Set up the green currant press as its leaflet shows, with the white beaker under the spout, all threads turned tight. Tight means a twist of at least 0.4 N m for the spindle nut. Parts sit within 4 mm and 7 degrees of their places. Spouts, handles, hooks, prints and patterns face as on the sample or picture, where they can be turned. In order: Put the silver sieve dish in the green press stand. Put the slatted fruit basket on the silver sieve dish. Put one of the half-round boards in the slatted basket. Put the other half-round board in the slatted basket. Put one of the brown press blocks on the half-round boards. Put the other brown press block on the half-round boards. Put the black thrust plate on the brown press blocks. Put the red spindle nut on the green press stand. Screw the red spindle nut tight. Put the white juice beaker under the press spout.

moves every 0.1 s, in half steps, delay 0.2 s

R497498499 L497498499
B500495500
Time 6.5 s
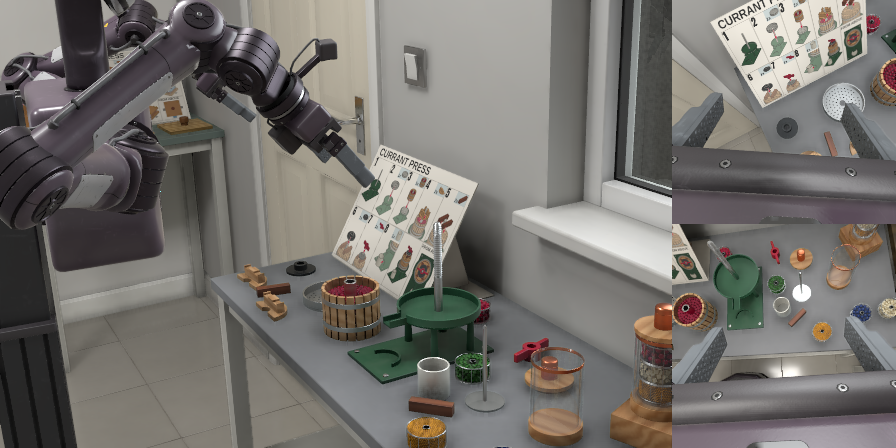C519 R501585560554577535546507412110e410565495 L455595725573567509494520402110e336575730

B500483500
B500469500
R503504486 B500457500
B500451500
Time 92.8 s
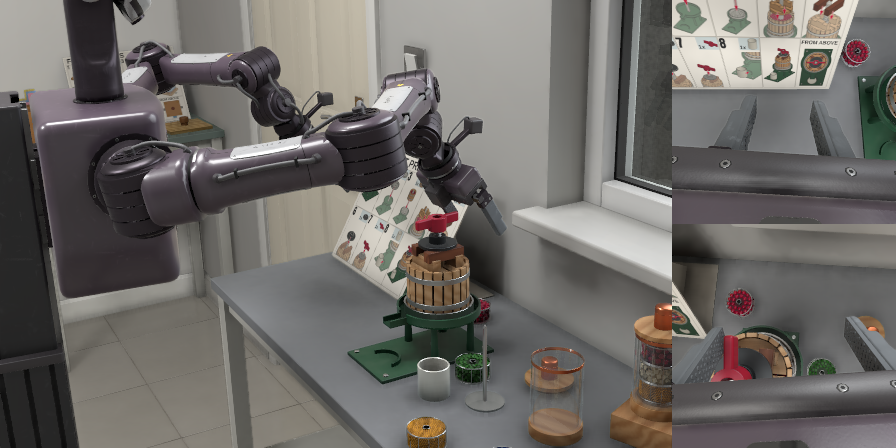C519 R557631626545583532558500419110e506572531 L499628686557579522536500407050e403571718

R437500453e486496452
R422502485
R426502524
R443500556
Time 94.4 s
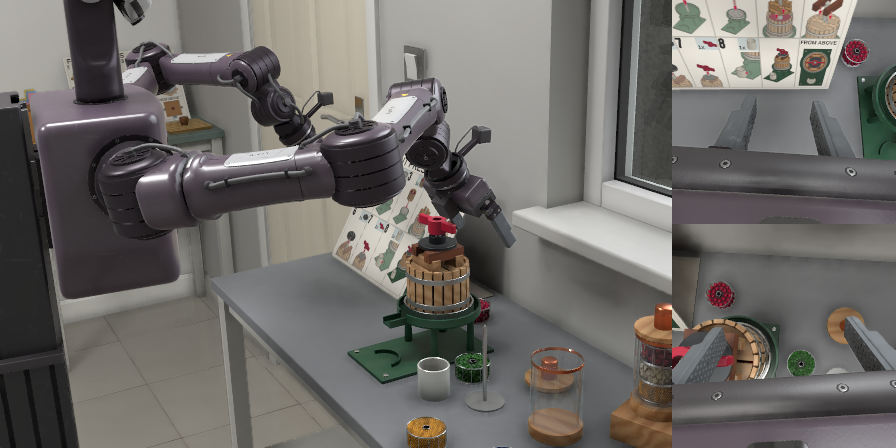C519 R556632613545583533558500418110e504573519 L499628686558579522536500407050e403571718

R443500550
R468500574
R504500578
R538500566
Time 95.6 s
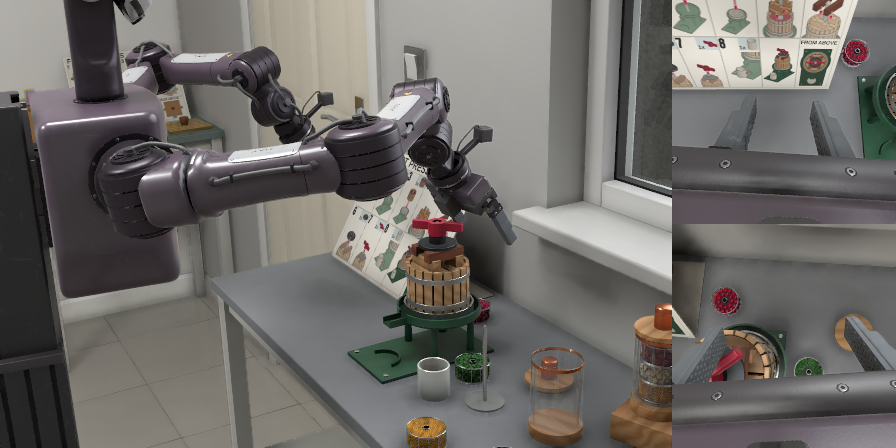C519 R559633620545583532558500419110e505572524 L499628686557579522536500407050e403571718

R429502501
R447502518
R469500519
R488498507
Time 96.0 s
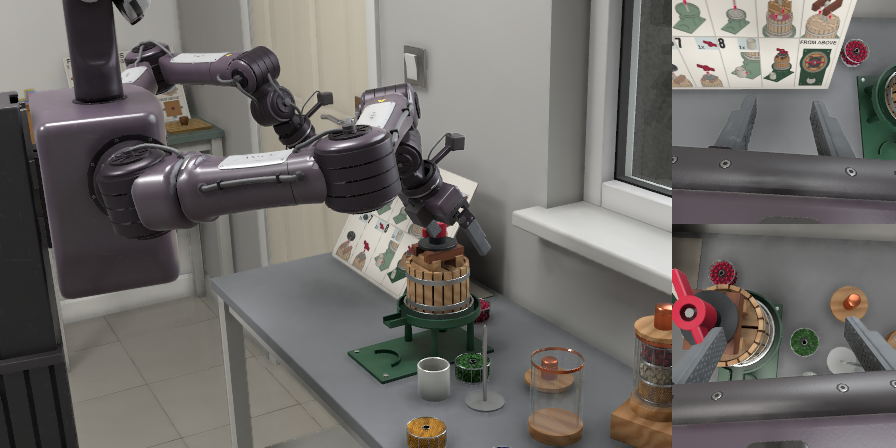C519 R545633611546583532558500418110e503573515 L499628686558579522536500407050e403571718

hold
hold
R496494502
R496490502
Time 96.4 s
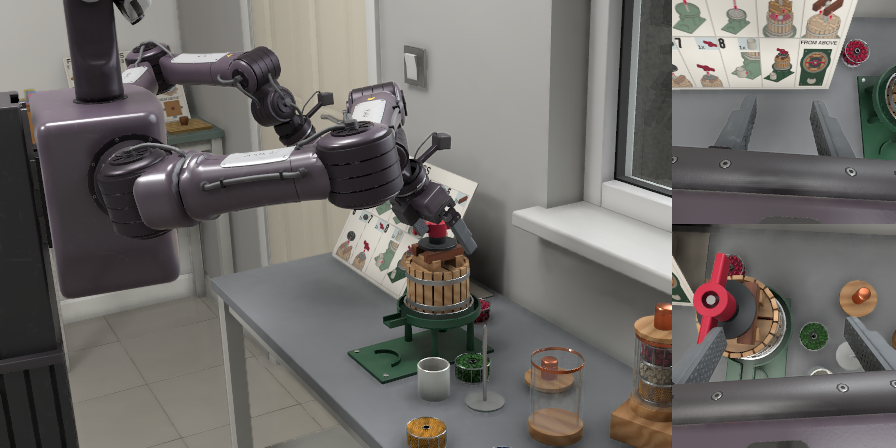C519 R541633613546583532558500418110e504572518 L499628686557579522536500407050e403571718

R496490502502498499500
hold
R497498499
hold
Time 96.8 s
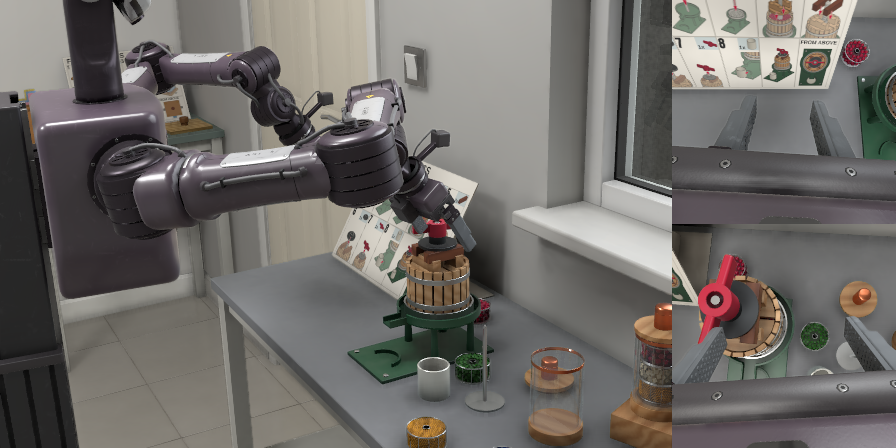C519 R541632614546583533558500419110e504572518 L499628686558579522536500407050e403571718

hold
R496498502
R496498506500502500500
R496500510
R496500510
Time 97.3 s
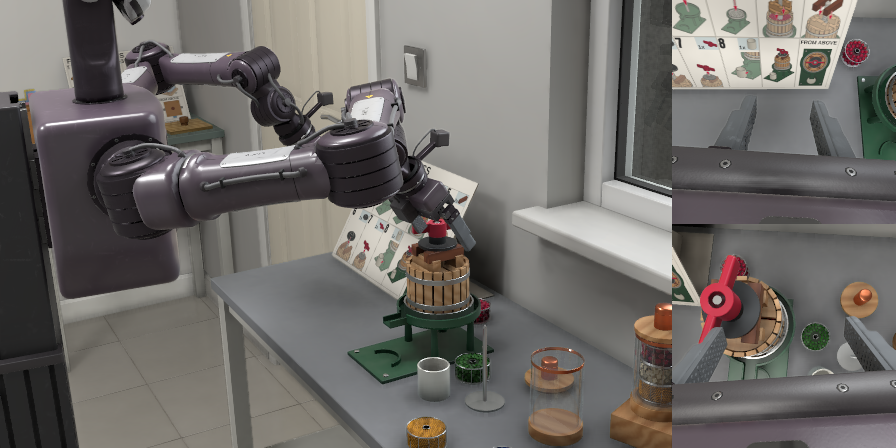C519 R541632614546583533558500419110e504572518 L499628686558579522536500407050e403571718

R498500510
R498500510
R498500510
R496500512
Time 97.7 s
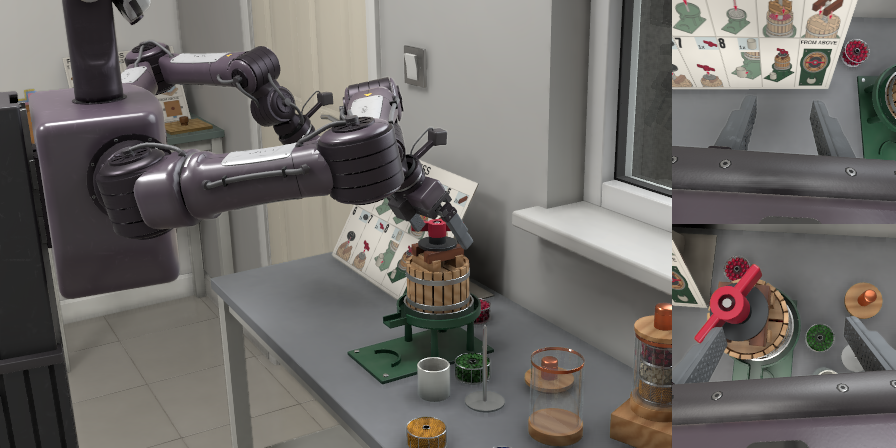C519 R540632616546583532558500418110e504572520 L499628686558579522536500407050e403571718

R496500517
R495500519
R497500523
R498502505500500500500
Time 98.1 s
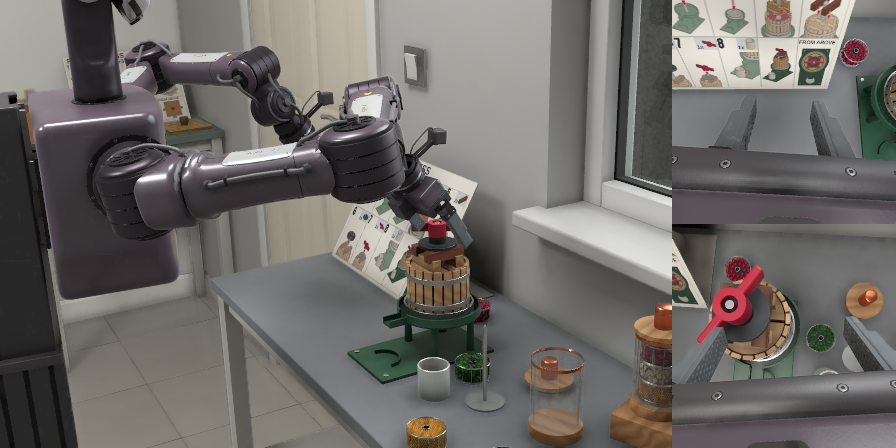C519 R540632617546583532558500418109e505572522 L499628685558579522536500407050e403571717

hold
hold
hold
hold
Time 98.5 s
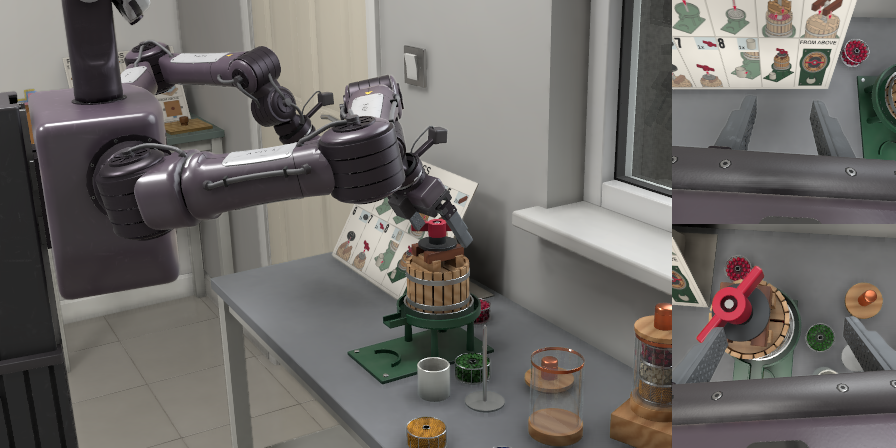C519 R540632617545583532558500419109e504572522 L499628686557579522536500407050e403571717

hold
R494490502
R494480492
R491492463
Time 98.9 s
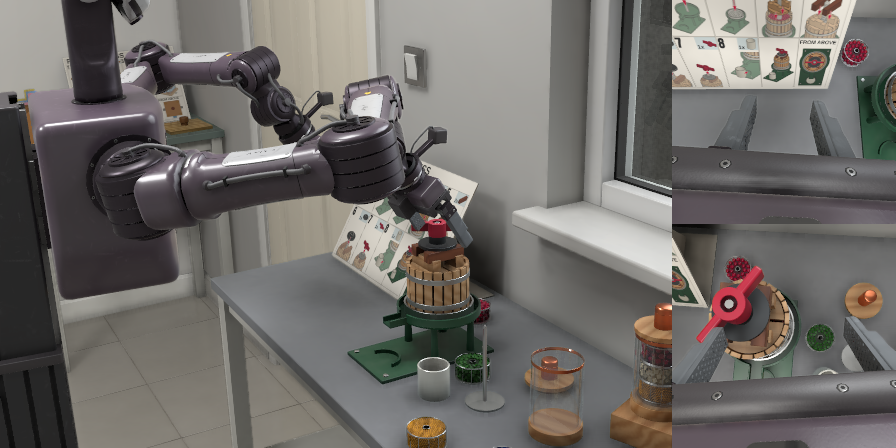C519 R540631617545583532558500419110e504572522 L499628686557579522536500407050e403571718

R480516437502502499469
R472548427502504499500
R469572431502504499500
R468586439501506497500
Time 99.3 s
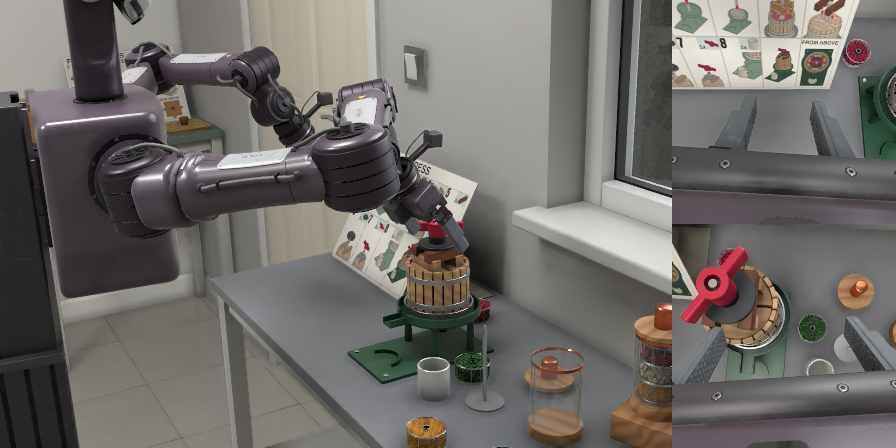C519 R537633608546583532557500418110e502572514 L499628686558579522536499407050e403571718

R468588444501506497500
R470586449502506499500
R474584452502506499500e473532461
R480574463501506497500
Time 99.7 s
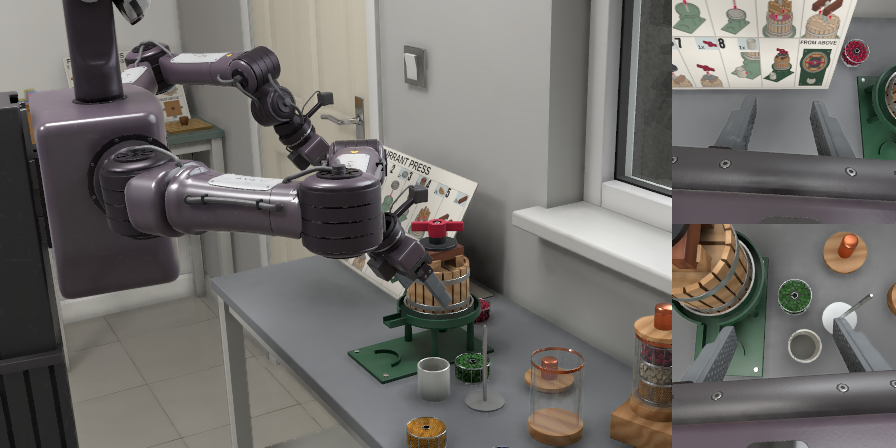C519 R531649596548582531554500416089e497582501 L499628686558579522536500407050e403571718

R489562474501506497500
R496544486
R502528495
R502512499
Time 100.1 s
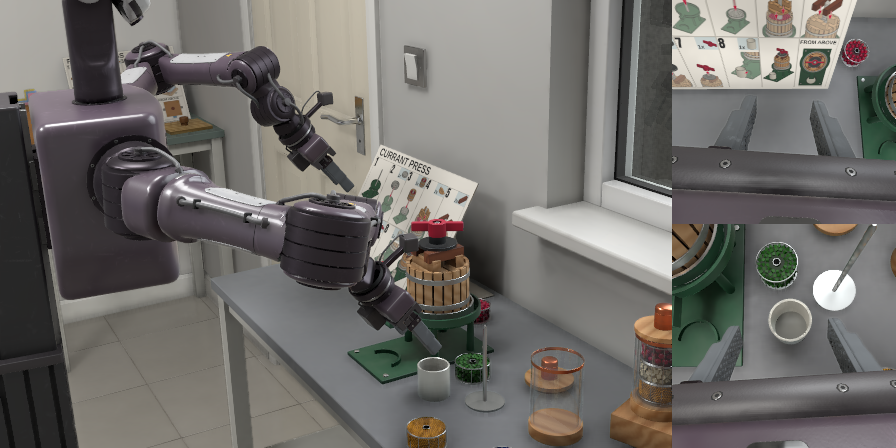C519 R527668588551581529550500413079e493588494 L499628686558579522536500407050e403571718

R497504499500502500500
R497498499
hold
R500500500
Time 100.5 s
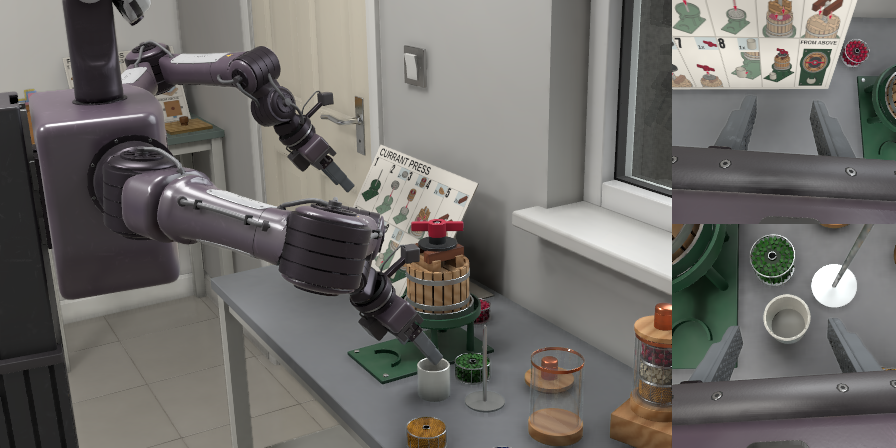C519 R527670587551581529549500413079e492590494 L499628686557579522536500407050e403571718

R503510503
R508522503500498500500
R515536505
R518544508
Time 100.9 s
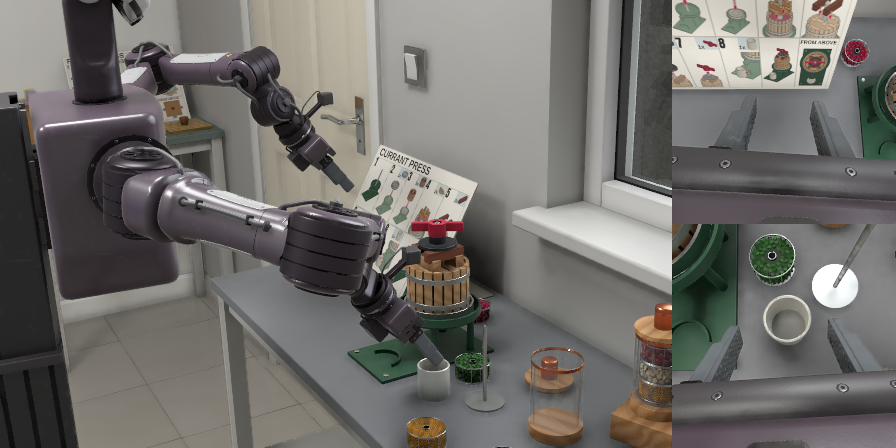C519 R528671588551581529549500413079e493591494 L499628686558579522536500407050e403571718

R518540508
R513534505
R508524503
R503514501
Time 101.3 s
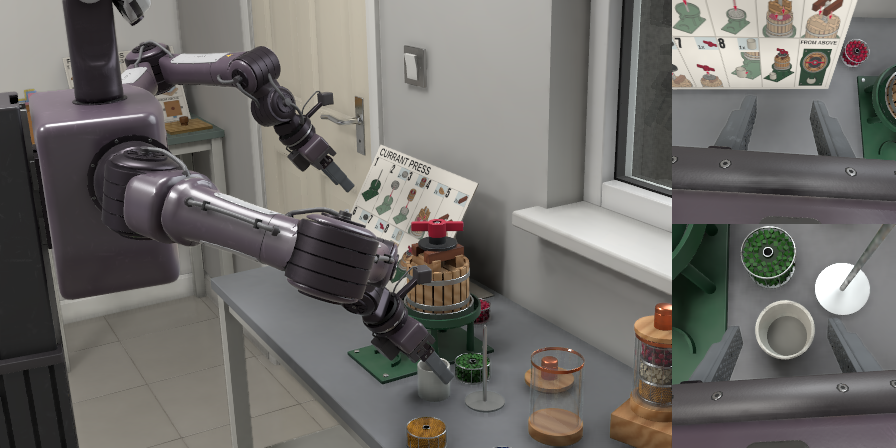C519 R532681590551581529550500413079e494594497 L499628686557579522536500407050e403571718

R500506500
hold
hold
R499498498500500500462
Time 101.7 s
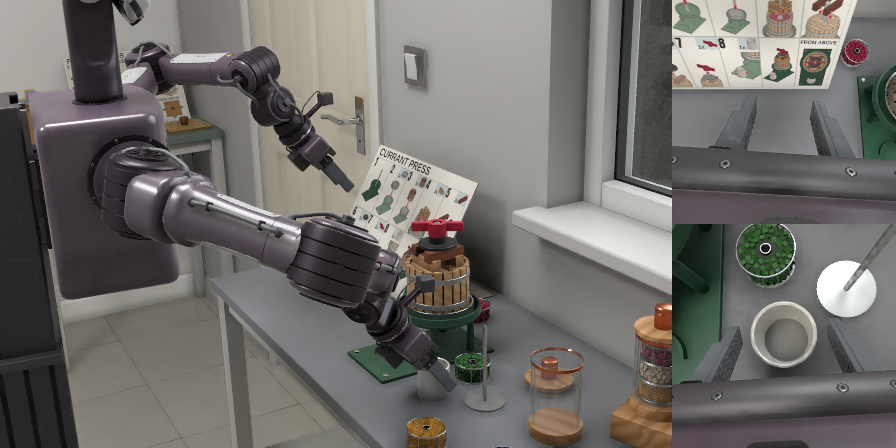C519 R533684590551581529550500413079e495596498 L499628686558579522536500407050e403571718

hold
hold
hold
hold
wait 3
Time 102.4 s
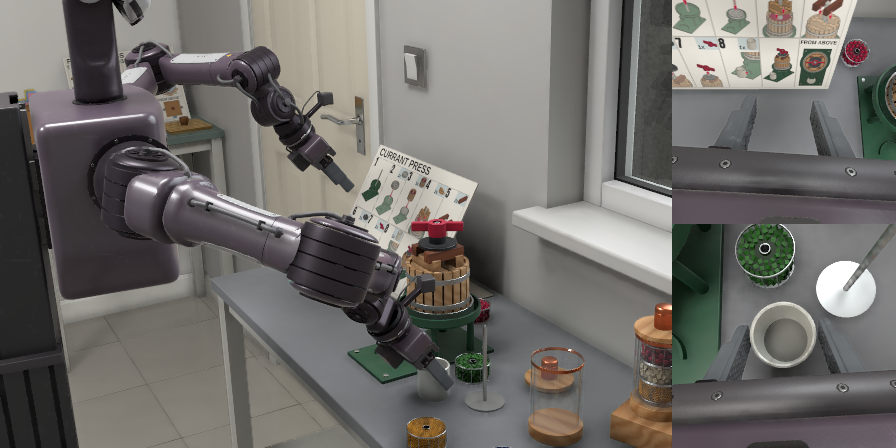C519 R534684590551581529550500413055e495596498 L499628686557579522536500407050e403571718

R498496501
R496486502
R490474506500498500500e504488505
R470468521499494498500e510486513
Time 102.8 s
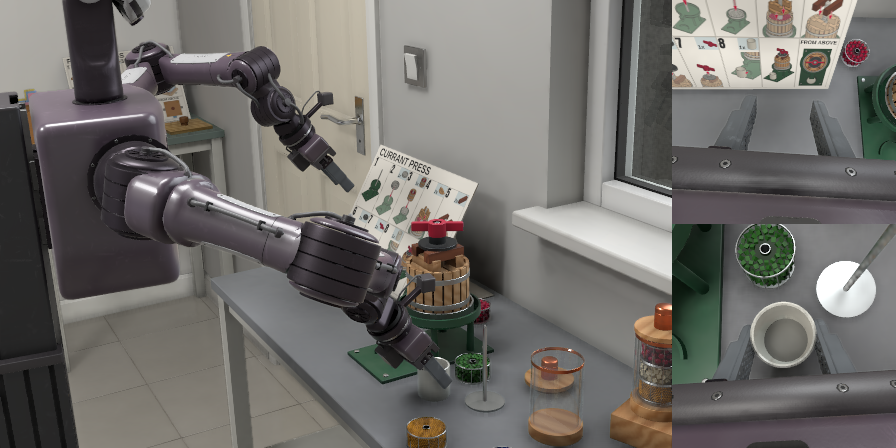C519 R533684590551581529550500413051e495596498 L499628686557579522536500407050e403571718

R448466541499488498500
R432472554500480500500
R424480562500474500500
R422488563500470500500
